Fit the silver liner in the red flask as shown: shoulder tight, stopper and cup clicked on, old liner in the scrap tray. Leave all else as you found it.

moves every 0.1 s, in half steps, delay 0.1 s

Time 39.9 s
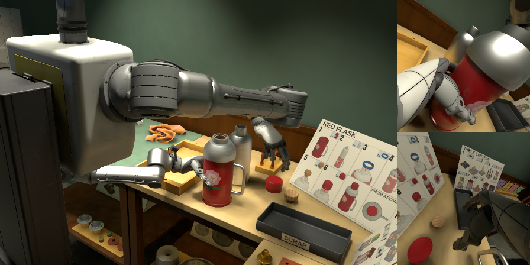C522 R576641536516598507537500407087t510499634i526602636m507603636r489543571e560569476 L525662540582534454451500413104t509512632i525390634m507390635r489391631e386646523

R449430505499590508500e478452546 Lt499459501e503502506
R449430503499588508500e485456529 Lt499459501
R452432502501588506500e497462510 Lt499459501
R452432502503588506500e509462491 Lt499459501
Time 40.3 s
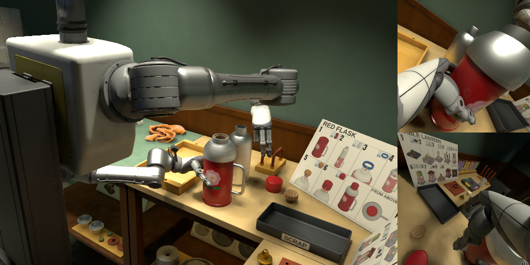C522 R565627537513599497476500403087t510499634i526602636m507603636r489543571e557558484 L525662540582534454451500413104t509512632i525390634m507390635r489391631e386646523

R450436501503588506500e518464480 Lt499459501
R448442501503588506500e527480464 Lt499459501
R444450501505588507500e537492447 Lt499459501
R442460501507588507500 Lt499459501r501510502
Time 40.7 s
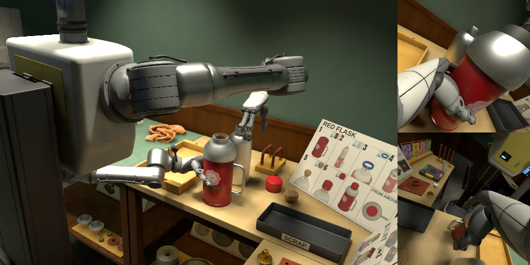C522 R555614538508599493424501435087t510499634i526602636m507603636r489543571e561551479 L525662540582534454451500413104t509512632i525390634m507390635r489391631e385646524

R440466498508590505500 Lt499459501
R436476498508590505500e540516419 Lt499459501
R434484500508588505500 Lt499459501r500509501
R434494502508582503500 Lt499459501
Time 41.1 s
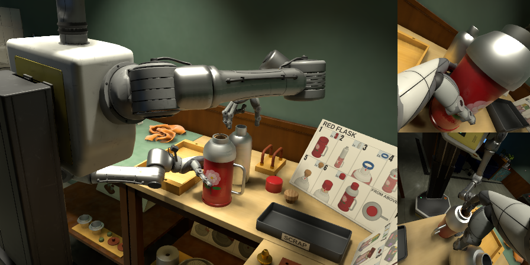C522 R543608538503600495400502492087t510499634i526602636m507603636r489543571e569550463 L525662540582534454451500413104t509512632i525390634m507390635r490391632e385647524

R436500502508576503500 Lt499459501
R444504501506564503500 Lt499459501
R454506500506552503500 Lt499459501r500510502
R468506501504536500500 Lt499459501
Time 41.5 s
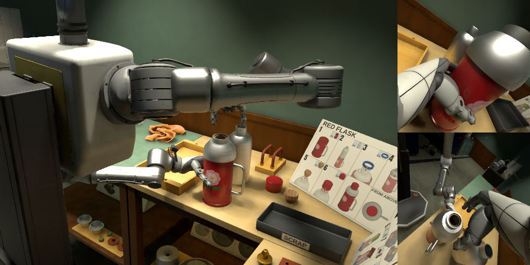C522 R530608539501600498410502544087t510499634i526602636m507603636r489543571e574549450 L525662540582534454451500413104t509512632i525390634m507390635r490391631e385647524

R478504500504524500500 Lt499459501
R488502501 Lt499459501r501509501
R492502499502506502500 Lt499459501
Lt499459501
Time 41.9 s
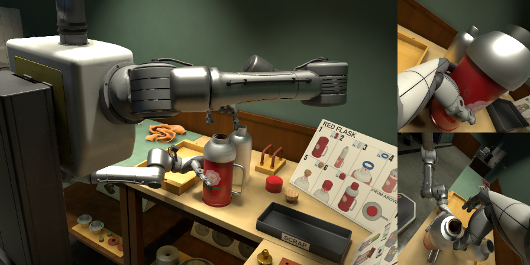C522 R526609539501600500420501560087t510499634i526602636m507603636r489543571e574547447 L525662540582534454451500413104t509512632i525390634m507390635r489391632e385647524

Lt499459501
Lt499459501
Lt499459501
Lt499459501
Lt499459501
R498502500t500501500m500499500 Lt499459501
R498520500t501504500i500497500m500495500 Lt499459501
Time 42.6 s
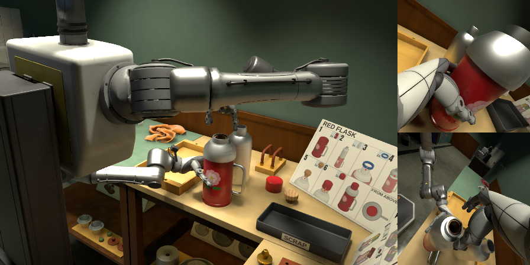C522 R526609539500600500421500561087t510499634i526602636m507603636r489543571e574548446 L525662540582534454451500413104t509512632i526390634m507390635r490391631e385647524

R496542502500500498500t501507500i500493500m500492500 Lt499459501
R496552502t502510500i500490500m500490500 Lt499459501r500510502
R498546504t502511500i500490500m500489500 Lt499459501
R498530500t502510500i500490500m500489500 Lt499459501
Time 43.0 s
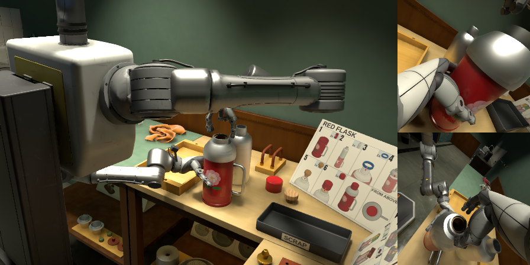C522 R526618539500600500421500561070t512508634i526594636m507594636r489543571e574551448 L525662540582534454451500413104t509512632i526390634m507390635r490391632e385647524

R496514500t502510500i500490500m500489500 Lt499459501r500509501
R496504498t502510500i500490500m500489500 Lt500459501i497538502
Rt500498500i500489500m500489500 Lt500459501
R498500500t500507499i500496499m500496498 Lt500459501
